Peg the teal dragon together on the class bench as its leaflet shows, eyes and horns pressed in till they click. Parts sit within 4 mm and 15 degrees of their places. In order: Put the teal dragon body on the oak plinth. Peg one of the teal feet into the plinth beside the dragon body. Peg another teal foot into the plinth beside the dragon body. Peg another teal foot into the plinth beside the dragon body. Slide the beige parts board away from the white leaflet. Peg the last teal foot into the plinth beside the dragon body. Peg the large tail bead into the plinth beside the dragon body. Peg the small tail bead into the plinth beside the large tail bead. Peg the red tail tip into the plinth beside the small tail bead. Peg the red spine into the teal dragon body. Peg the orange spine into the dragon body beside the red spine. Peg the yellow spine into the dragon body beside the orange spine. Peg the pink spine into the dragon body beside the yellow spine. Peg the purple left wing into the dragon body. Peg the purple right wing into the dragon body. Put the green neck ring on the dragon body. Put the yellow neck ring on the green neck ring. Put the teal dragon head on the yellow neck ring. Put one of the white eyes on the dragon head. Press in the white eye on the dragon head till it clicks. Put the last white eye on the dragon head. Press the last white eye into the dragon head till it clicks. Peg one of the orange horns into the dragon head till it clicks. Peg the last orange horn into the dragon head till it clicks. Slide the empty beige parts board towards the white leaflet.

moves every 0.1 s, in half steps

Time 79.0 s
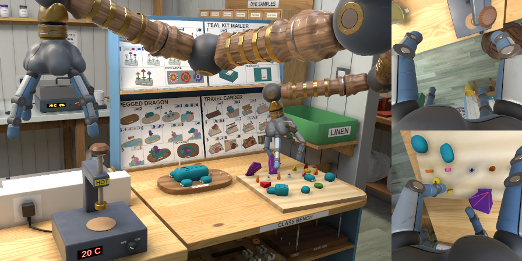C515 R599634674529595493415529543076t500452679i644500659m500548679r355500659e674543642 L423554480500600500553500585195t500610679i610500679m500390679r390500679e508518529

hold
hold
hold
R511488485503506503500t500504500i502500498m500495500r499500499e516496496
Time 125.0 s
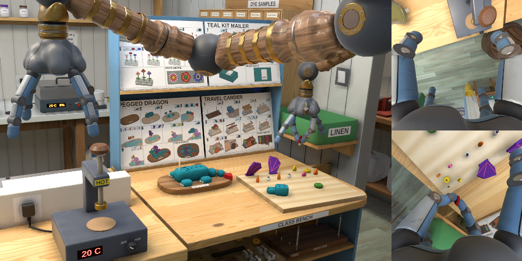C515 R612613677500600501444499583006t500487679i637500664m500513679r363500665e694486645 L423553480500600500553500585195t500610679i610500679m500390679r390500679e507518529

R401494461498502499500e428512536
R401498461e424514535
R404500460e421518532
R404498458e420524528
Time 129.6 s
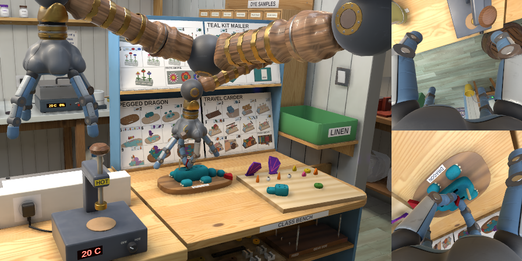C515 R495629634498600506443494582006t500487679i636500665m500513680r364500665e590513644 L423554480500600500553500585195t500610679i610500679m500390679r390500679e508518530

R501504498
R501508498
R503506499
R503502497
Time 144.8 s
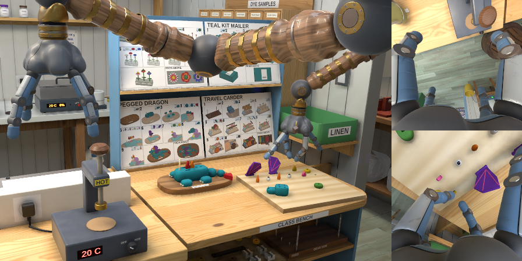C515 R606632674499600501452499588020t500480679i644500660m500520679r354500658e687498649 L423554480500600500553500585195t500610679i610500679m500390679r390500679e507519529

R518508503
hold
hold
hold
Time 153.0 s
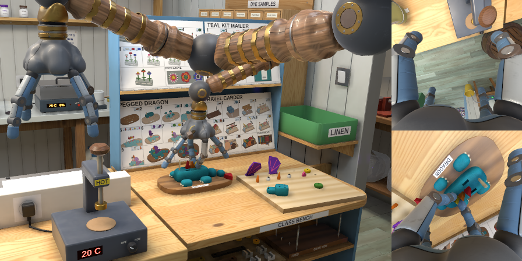C515 R503631639499600502451498587007t500487679i636500665m500513680r363500665e597514648 L423554480500600500553500585195t500610679i610500679m500390679r390500679e508518530

Rt500497500m500502500
R501496496t500497500m500503500
R501476496t500496500m500504500
R505456497t500497500i501500499r499500499e501476504
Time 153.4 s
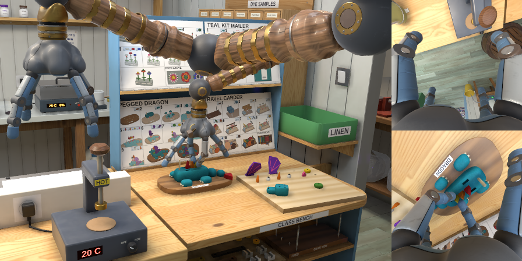C515 R503628639499600502451498587014t500483679i636500665m500516679r363500665e598513648 L423554480500600500553500585195t500610679i610500679m500390679r390500679e508518530

R522450503t500497500i505500496m500504500r495500496e513464512
R544456505i507500494r493500495
R572472512i507500494r493500495
R591486516498500499500i506500495r496500496
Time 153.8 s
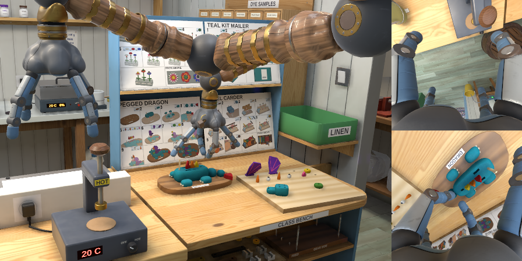C515 R515620641499600503451497587019t500481679i643500660m500519679r355500659e607505653 L423554480500600500553500585195t500610679i610500679m500390679r390500679e508518530

R600498516r498500498e577488522
R600500516
R598498516r495500496
R598498516
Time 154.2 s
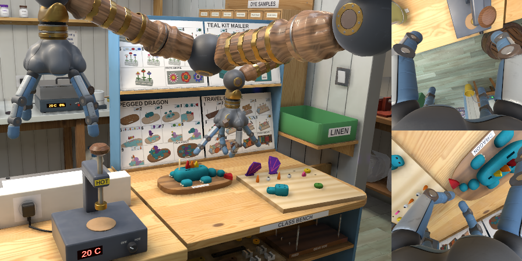C515 R537620646499600502451498587019t500480679i646500657m500519679r356500659e627502658 L423554480500600500553500585195t500610679i610500679m500390679r390500679e508518530

R598500516498500499500r497500497e577484507
R600498516e579482503
R600498516e580486500
R598498516
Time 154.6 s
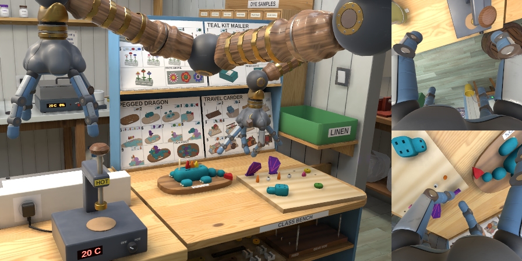C515 R559620650499600502451498587019t500480679i646500657m500519679r354500658e648497658 L423554480500600500553500585195t500610679i610500679m500390679r390500679e508518530

R598498516
R598498516
R598498516e576482486
R600500514498500499500e575478481
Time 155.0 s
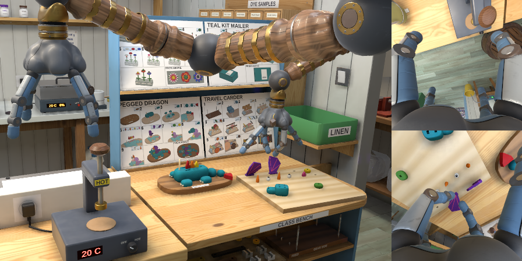C515 R578620653499600501451498587019t500480679i646500657m500519679r354500657e668494656 L423554480500600500553500585195t500610679i610500679m500390679r390500679e508518530

R598506516
R596514515
R591524516
R586534514e553508479
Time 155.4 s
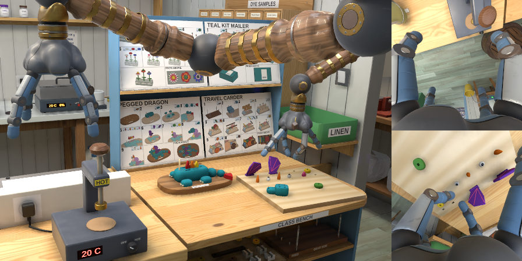C515 R602625658498600500451499587019t500480679i646500657m500519679r354500657e685492650 L423554480500600500553500585195t500610679i610500679m500390679r390500679e507518529

R572538510e536512484
R560536508e526514489
R544528505e520516489
R530518503e513512493
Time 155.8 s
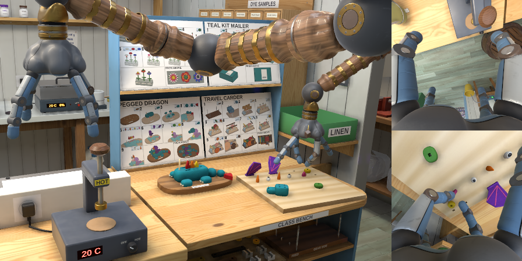C515 R614633660499600500451499587019t500480679i646500658m500519679r354500657e693494646 L423554480500600500553500585195t500610679i610500679m500390679r390500679e507518529

R516508501
hold
hold
hold
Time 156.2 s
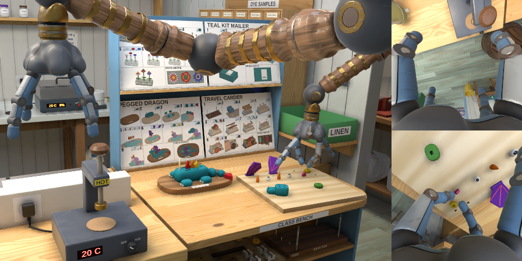C515 R615633660499600500451499587019t500480679i646500658m500519679r354500657e694495645 L423554480500600500553500585195t500610679i610500679m500390679r390500679e508518529

hold
hold
R501498496
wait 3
R499512497
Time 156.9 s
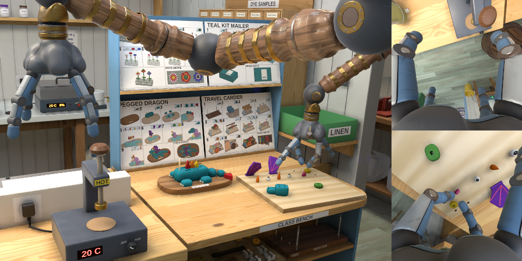C515 R615634660499600501451499587019t500481679i646500658m500519679r354500657e694495645 L423554480500600500553500585195t500610679i610500679m500390679r390500679e508518529

R499528497500502500500
R499534497
R501534498t500503500m500496500
R501530496t500505500m500494500
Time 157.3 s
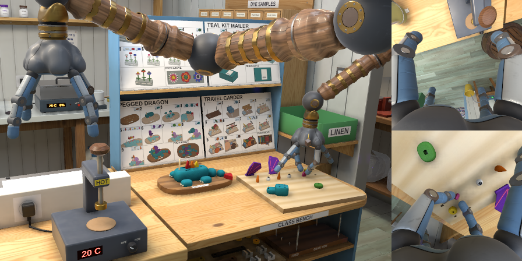C515 R615641660499600500452499587019t500481679i646500658m500519679r354500657e693501646 L423554480500600500553500585195t500610679i610500679m500390679r390500679e508518529

R501522496501500498500
R501510496t500505500m500494499
R499500496500500500500t500505500m500494499
Rt500505500m500494500
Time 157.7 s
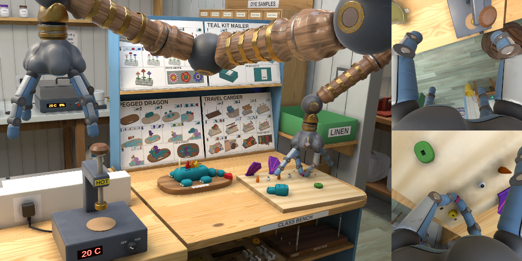C515 R615644660500600500452500587006t500487680i646500658m500513680r354500657e692504646 L423554480500600500553500585195t500610679i610500679m500390679r390500679e508518529

R501498498t500502499i499500501m500497498r501500501
Ri496500504m500497497r504500504
Ri494500505r506500505
Rt500502498i494500505
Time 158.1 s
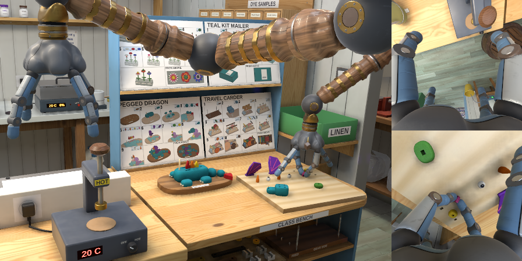C515 R615644660500600500452500587006t500487679i641500662m500512679r358500661e692504646 L423554480500600500553500585195t500610679i610500679m500390679r390500679e508518529

Ri497500502r503500502
R501494496i497500502r503500502
R501476496e494482505
R497454497e496466505
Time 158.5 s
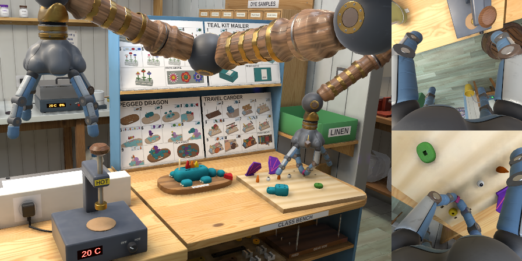C515 R615641660500600500451500587006t500487679i638500664m500512679r362500664e692502646 L423554480500600500553500585195t500610679i610500679m500390679r390500679e508518529

R475440494e484466510
R449436488e467468517
R429436486e453472523
R415442482e439482527
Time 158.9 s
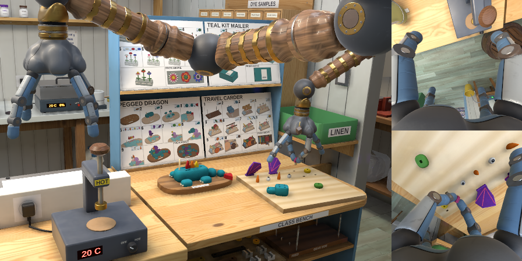C515 R602627658499600500452499588006t500487679i638500664m500512679r362500664e687494649 L423554480500600500553500585195t500610679i610500679m500390679r390500679e507518529

R407452482e430492529
R403462481e418496527
R400476479
R396488478
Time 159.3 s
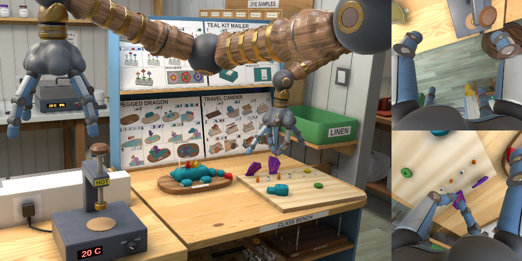C515 R580620654500600500452500588006t500487679i638500664m501512679r362500664e671492655 L423554480500600500553500585195t500610679i610500679m500390679r390500679e508518529

R398496479
R397496481e403522516
R395498480e396522512
R396498478e400524507
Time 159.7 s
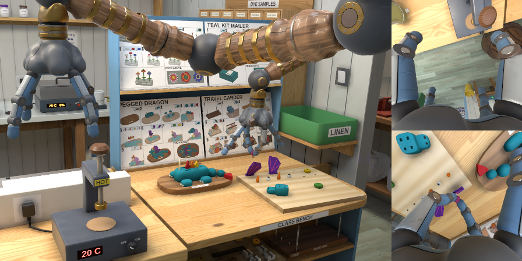C515 R559620651500600500452500588006t500487679i638500664m501512679r362500664e650497658 L423554480500600500553500585195t500610679i610500679m500390679r390500679e508518530

R396498478e401526501
R395496480e401520496
R398498479e396524491
R398496479e402526486
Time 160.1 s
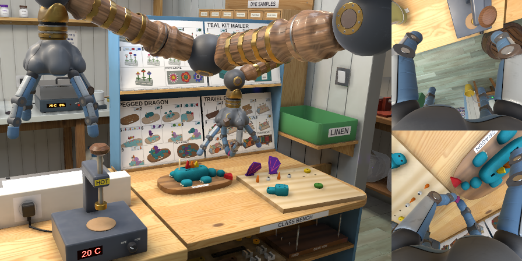C515 R533620646500600500452500588006t500487679i638500664m501512679r362500664e628502658 L423554480500600500553500585195t500610679i610500679m500390679r390500679e508518530

R398498479e397522481
R400500479
R412506481
R429514484
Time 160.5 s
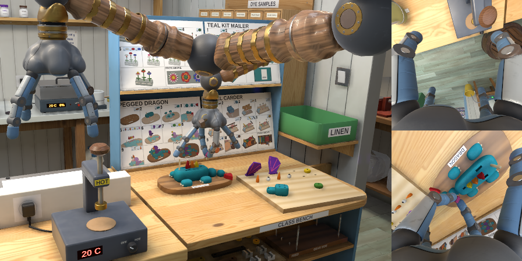C515 R514621643500600499452501588006t500487679i638500664m501512679r362500664e609506653 L423554480500600500553500585195t500610679i610500679m500390679r390500679e508518530

R455522490
R481526494e465520485
R497516497e480512492
R500502500
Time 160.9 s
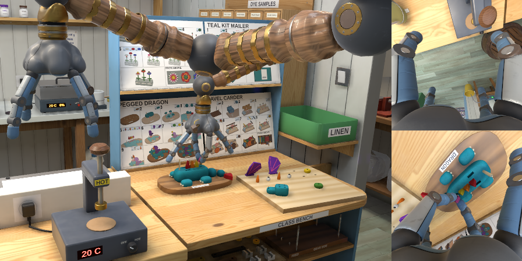C515 R507626642500600500452500587006t500487679i638500664m501512679r362500664e602510650 L423554480500600500553500585195t500610679i610500679m500390679r390500679e508518530

hold
hold
hold
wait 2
R503502497497496497500i499500501m499498499r501500501
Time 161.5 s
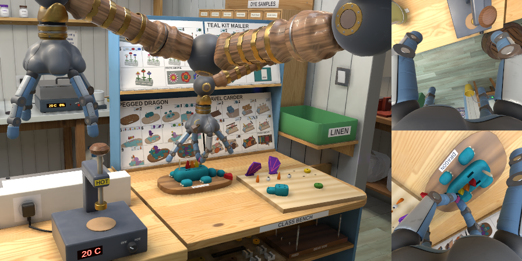C515 R507626642500600500452500587006t500487679i638500664m501512679r362500664e602510650 L423554480500600500553500585195t500610679i610500679m500390679r390500679e508518530

R503506497495490496500
R501506496
R501506496
R501506498
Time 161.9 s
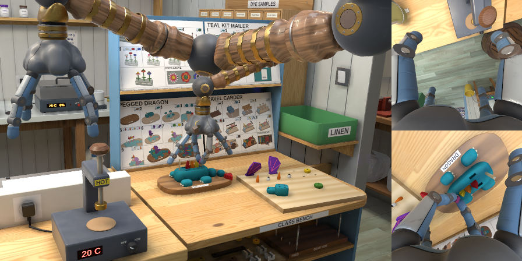C515 R508628642501600498448503585006t500487679i637500665m500513679r363500665e601512650 L423554480500600500553500585195t500610679i610500679m500390679r390500679e508518530

R501504498
hold
R501500496
hold
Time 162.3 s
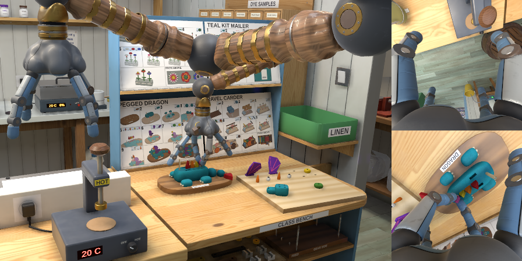C515 R508629642501600498448503585006t500487679i637500665m500513679r363500665e601513650 L423554480500600500553500585195t500610679i610500679m500390679r390500679e508518530

hold
hold
R501502498
R501508498
R501508496
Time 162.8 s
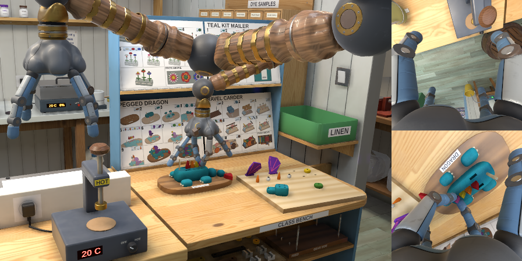C515 R508630642501600498448503585006t500487679i637500665m500513679r363500665e601514649 L423554480500600500553500585195t500610679i610500679m500390679r390500679e508518530

hold
hold
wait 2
R501500498t500501499m500499499
Rt500499500m500499500
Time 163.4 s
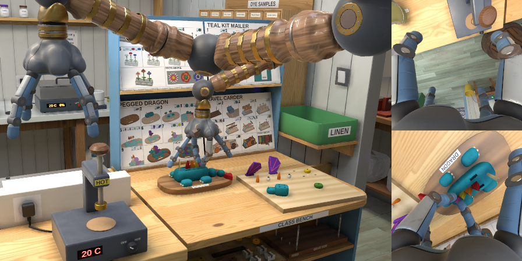C515 R507631642501600498448503585006t500487679i637500665m500512679r363500665e601514649 L423554480500600500553500585195t500610679i610500679m500390679r390500679e508518530

R501500496m500501500
Rt500498500m500502500
Rt500498500m500504500
R503496499t500501500m500501501
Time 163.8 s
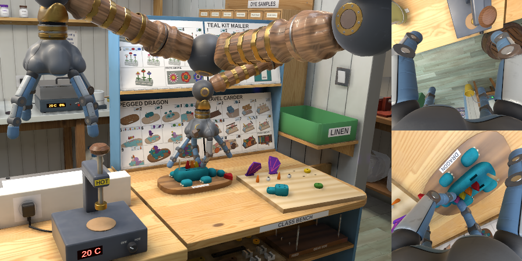C515 R508631642501600498448503585009t500485678i637500665m500513678r363500665e601514649 L423554480500600500553500585195t500610679i610500679m500390679r390500679e508518530

R503478499t500496500m500506501
R505460497t500497500i502500499r498500499
R521454498504500501500i505500496r495500496e515468511
R544460499510502503500i506500495m500502500r494500495e536462518
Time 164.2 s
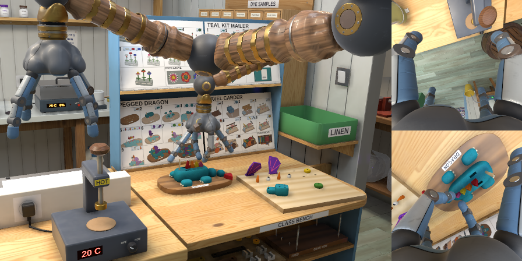C515 R509625642501600499448501585017t500482679i640500663m500518679r360500663e604509651 L423554480500600500553500585195t500610679i610500679m500390679r390500679e508518530

R570474503515506507500i505500495r495500495e560466523
R589490502518508510500i503500497r495500496e568466523
R597498503520506510500
R595498504520506508500r495500496
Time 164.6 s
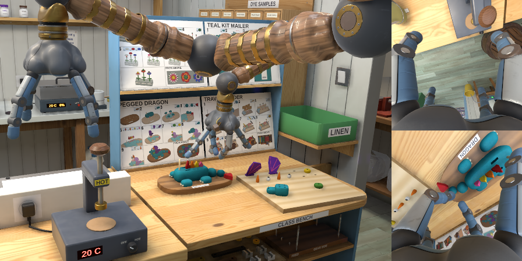C515 R527622643494599513452486587018t500482679i638500665m500519679r359500662e621501657 L423554480500600500553500585195t500610679i610500679m500390679r390500679e508518530

R593498504520508508500r495500496
R594500502520508508500
R594502502520508508500e568498504
R589504502520506508500
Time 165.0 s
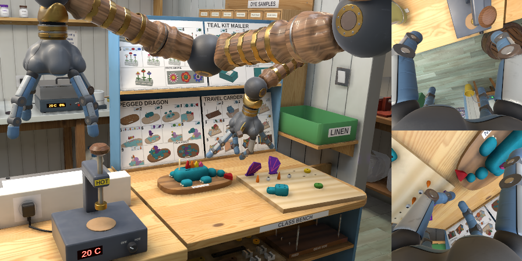C515 R548622645488595528459469586018t500482679i637500665m500519679r356500659e638499659 L423554480500600500553500585195t500610679i610500679m500390679r390500679e508518530

R577506501519506508500r498500498
R565512501515506507500
R546514502511504504500e530520497
R532514499508502502500r497500497e514518496
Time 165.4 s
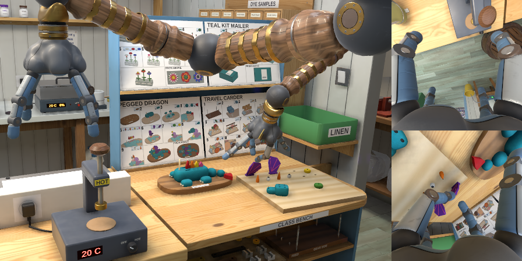C515 R562624647484590540464457583018t500482679i637500665m500519679r356500660e651503658 L423553480500600500553500585195t500610679i610500679m500390679r390500679e508518530

R514508496e501510498
hold
hold
hold
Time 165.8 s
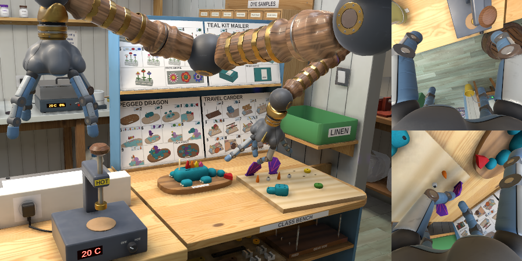C515 R564625647484590541465456583018t500482679i637500665m500519679r356500660e652504658 L423554480500600500553500585195t500610679i610500679m500390679r390500679e508518529

hold
hold
hold
R501498498502500501500
hold
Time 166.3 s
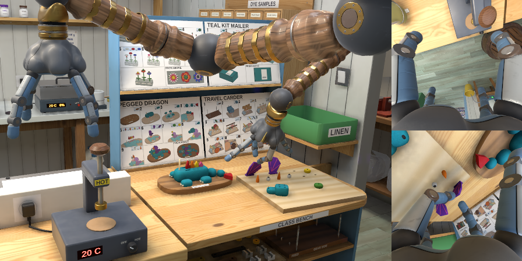C515 R564625647484590541465456582018t500482679i637500665m500519679r356500660e652504658 L423554480500600500553500585195t500610679i610500679m500390679r390500679e508518530

hold
R502514507500498500500
R499530516499496502500
R496538520
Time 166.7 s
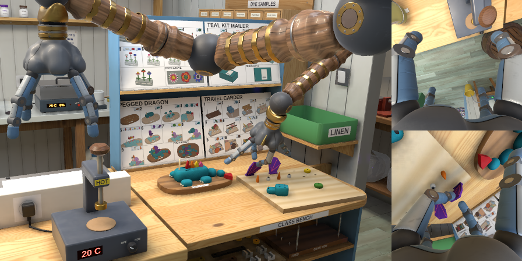C515 R563630650483590541464456582018t500482679i637500665m500519679r356500660e653506657 L423554480500600500553500585195t500610679i610500679m500390679r390500679e508518530

R497538518501498503500t500502500i509500492m500497500r498500498e490526497
R494532513t500505500m500495500
R495524509
R497512503t500505500m500495500
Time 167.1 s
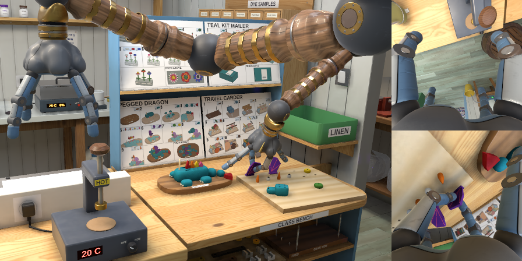C515 R562637653481589541464455582009t500486679i641500662m500515679r357500660e652511657 L423554480500600500553500585195t500610679i610500679m500390679r390500679e508518530

Rt500505500m500495500
Rt500505500m500495500
Rt500505500
Rt500502498i503500497m500496497r498500498
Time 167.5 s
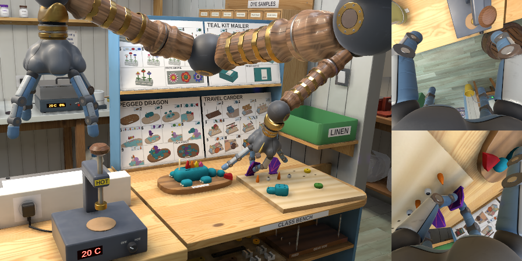C515 R562637653481589541464455581004t500489680i641500662m500513680r357500661e652511657 L423554480500600500553500585195t500610679i610500679m500390679r390500679e508518530

Rt500501498i502500498r500500499
Ri501500499r501500500
Ri501500499
hold
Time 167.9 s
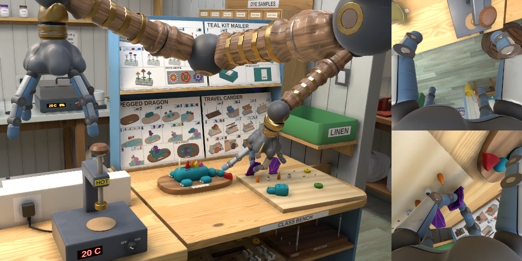C515 R562637653481589541464455581004t500489679i638500664m500512679r363500665e652511657 L423554480500600500553500585195t500610679i610500679m500390679r390500679e508518530

Ri502500498m500497499r496500497
hold
hold
R501478498
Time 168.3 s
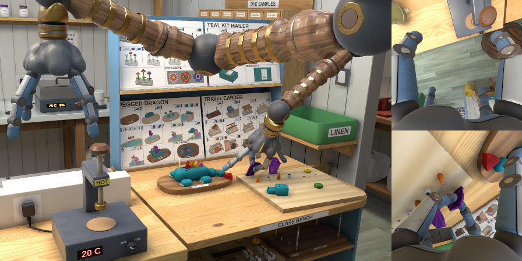C515 R562636653481589541464455582004t500489679i636500666m500512679r359500662e652511657 L423554480500600500553500585195t500610679i610500679m500390679r390500679e508518530

R499458496e494470505
R485444489e483460507
R465438483500498500500e467464506
R443440474e448470507
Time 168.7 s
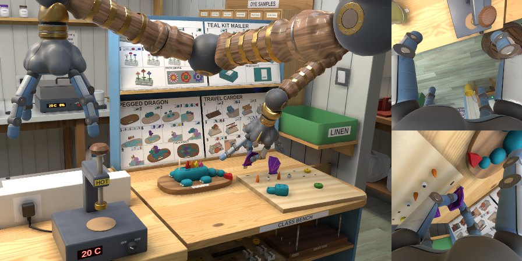C515 R557624651481589541463455581004t500489679i636500666m500512679r359500662e650504658 L423554480500600500553500585195t500610679i610500679m500390679r390500679e508518530

R428446467499498497500e427476505
R419456464499498497500e418486502
R415466463500498500500e415500497
R414480461500496500500e412506494
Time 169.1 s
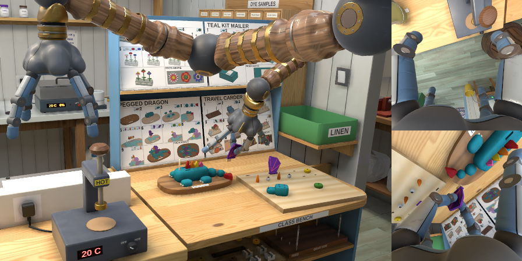C515 R538616643481590540461456581004t500489679i636500666m500512679r359500662e634500658 L423554480500600500553500585195t500610679i610500679m500390679r390500679e508518530

R412490458e405514487
R410494460500498500500e409518484
R410496460500496500500e407522477
R412500460e410522474
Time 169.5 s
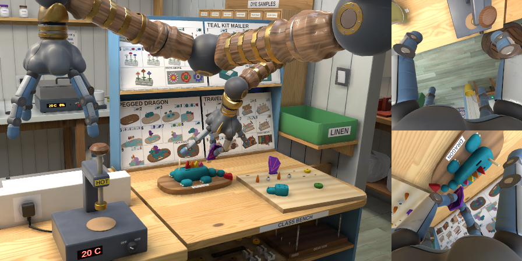C515 R518615635481590539459457580004t500489679i636500666m500512679r359500662e614503655 L423554480500600500553500585195t500610679i610500679m500390679r390500679e508518530

R416498461e415520471
R427500465502498501500e427516473
R440502471500496500500e441516475
R458508479e460518481
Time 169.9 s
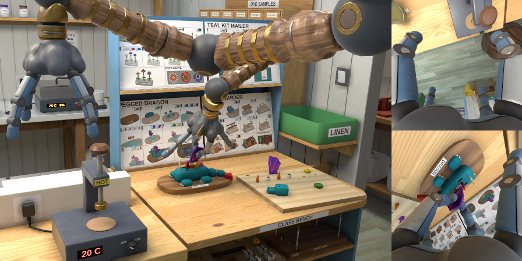C515 R503616628481590539457457579004t500489679i636500666m500512679r359500662e598506649 L423554480500600500553500585195t500610679i610500679m500390679r390500679e508518530

R478514489e473520485
R493510496e486514491
Re495506496
hold
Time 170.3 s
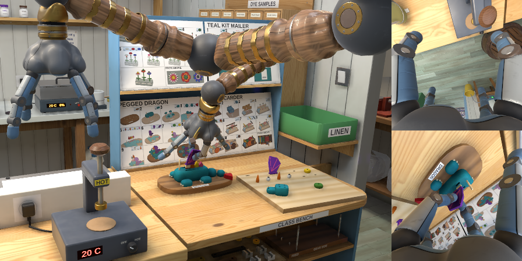C515 R501618628481590539457457579004t500489679i636500666m500512679r359500662e595508648 L423554480500600500553500585195t500610679i610500679m500390679r390500679e508518530

hold
hold
hold
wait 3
R501504498499498502500
